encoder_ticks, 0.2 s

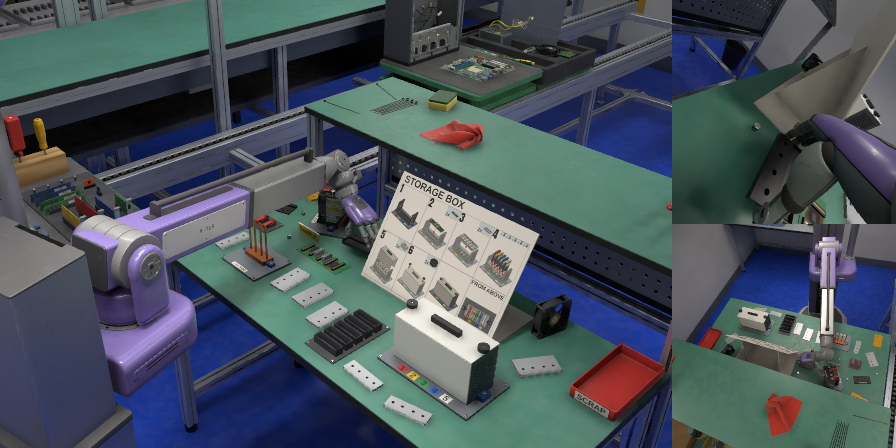R joints 1 81 285 -36 -90 100, 791 -122 37, -6 1 -100, -16 -99 0, 93, tips 16 -9 122, 21 100 120, 4 100 123, -14 110 116, -29 100 99. Torso joints 662. Base. Camera -745 -1022 1165, 72 47 -52, 54 -84 0
2058,2967,285,1636,1020,3185,93,16,-9,122,21,100,120,4,100,123,-14,110,116,-29,100,99,662,0,0,2048

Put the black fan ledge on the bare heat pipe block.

2058,2982,282,1636,1008,3176,80,16,2,124,21,96,121,4,97,124,-13,111,116,-29,100,99,662,0,0,2048
